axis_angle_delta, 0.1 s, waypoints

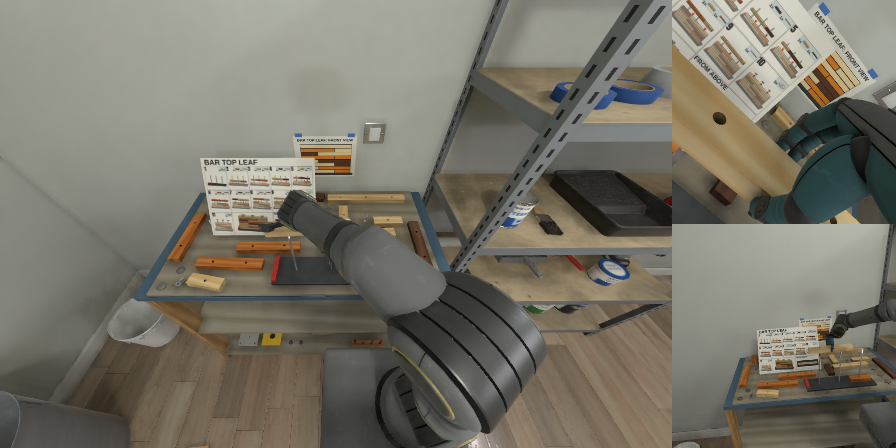R 445 239 248, 10 -1 -100, 100 0 10, 35, tips 11 14 104, 18 61 105, 4 62 105. Base. Head 0 47. Camera 19 159 713, 68 0 -73, 0 -100 0

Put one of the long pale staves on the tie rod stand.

position: -0.2 0.1 -0.5; rotation: -0.40 0.83 -0.40 0.9; gripper: 2.0; thumb: 0.3 2.2 -0.5; index: -0.1 -1.3 -0.3; middle: -0.1 -0.8 -0.2
base: 0.0 -0.1 0.0
head: -0.2 0.0
